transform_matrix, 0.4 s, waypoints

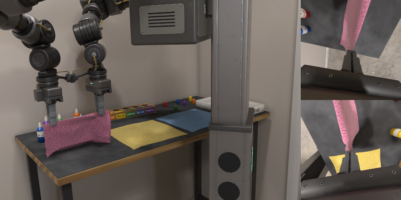R 352 -29 126, 0 0 -100, 82 -57 0, 2. L 452 115 125, 0 -1 -100, -82 57 -1, 2. Base. Camera -196 963 425, 33 -92 -23, -94 -33 -4
right matrix: 0.566 0.824 0.000 0.352 0.824 -0.566 0.000 -0.029 0.000 0.000 -1.000 0.126; gripper: 0.002
left matrix: -0.566 -0.825 0.003 0.452 -0.825 0.566 -0.007 0.115 0.004 -0.007 -1.000 0.125; gripper: 0.002
base: 0.000 0.000 0.000

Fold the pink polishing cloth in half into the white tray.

right matrix: 0.566 0.825 -0.002 0.353 0.825 -0.566 -0.002 -0.030 -0.003 -0.001 -1.000 0.158; gripper: 0.000
left matrix: -0.566 -0.824 0.000 0.453 -0.824 0.566 -0.007 0.115 0.005 -0.004 -1.000 0.158; gripper: 0.000
